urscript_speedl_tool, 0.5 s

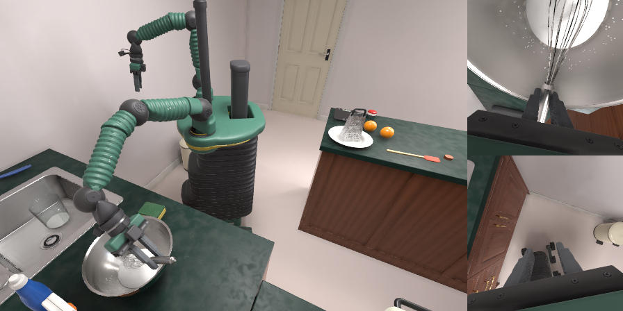R -555 434 1243, -18 98 -1, -12 -1 99, 45. L -228 638 325, 59 77 -24, 37 1 93, 19. Base. Camera 1672, 0 60 80, 100 -1 0

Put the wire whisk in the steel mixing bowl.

speedl(in_tool([0.000, 0.000, 0.000, 0.00, 0.00, 0.00]), a=5) # right
rq_move(151) # right
speedl(in_tool([0.003, -0.001, 0.005, 0.00, 0.00, 0.00]), a=5) # left
rq_move(255) # left
set_base([0.000, 0.000, 0.000])
